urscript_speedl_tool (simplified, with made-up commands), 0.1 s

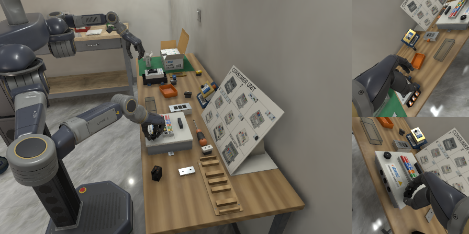R -113 571 716, 1 100 1, 70 -1 72, 18, tips 17 27 125, 25 60 127, 6 60 125, -10 43 56, -22 42 51. L -253 429 1283, 0 100 0, -96 0 28, 37, tips 15 -21 124, 24 -72 126, 6 -73 125, -10 -40 66, -21 -39 59. Base. Camera 656, -2 56 83, 100 4 0

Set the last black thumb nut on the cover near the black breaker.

right: speedl(in_tool([0.010, 0.000, 0.020, 0.00, 0.00, 0.00]), a=5)
right: rq_move(247)
right: set_thumb([0.000, 0.000, 0.000])
right: set_index([0.000, 0.000, 0.000])
right: set_middle([0.000, 0.000, 0.000])
right: set_ring([0.000, 0.000, 0.000])
right: set_little([0.000, 0.000, 0.000])
left: speedl(in_tool([0.000, 0.000, 0.000, 0.00, 0.00, 0.00]), a=5)
left: rq_move(157)
left: set_thumb([0.000, 0.000, 0.000])
left: set_index([0.000, 0.000, 0.000])
left: set_middle([0.000, 0.000, 0.000])
left: set_ring([0.000, 0.000, 0.000])
left: set_little([0.000, 0.000, 0.000])
set_base([0.000, 0.000, 0.00])
